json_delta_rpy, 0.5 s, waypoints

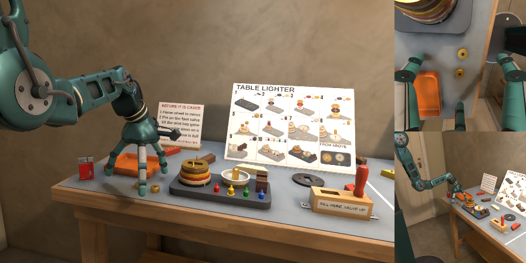R 451 -112 34, -4 4 -100, -71 70 6, 148, tips 0 -85 152, 73 42 152, -73 42 153. Base. Camera -139 -226 300, 97 -5 -24, -4 -100 4

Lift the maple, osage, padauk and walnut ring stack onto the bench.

{"arm": {"position": {"x": 0.6, "y": -6.4, "z": 32.8}, "grip": 0.83, "thumb": {"thumb_x": 0.0, "thumb_y": 16.7, "thumb_z": 0.3}, "index": {"index_x": -12.9, "index_y": -7.7, "index_z": 0.3}, "middle": {"middle_x": 12.9, "middle_y": -7.7, "middle_z": 0.3}}, "base": {"forward": 0.2, "left": 0.0, "turn_left": 0.0}}
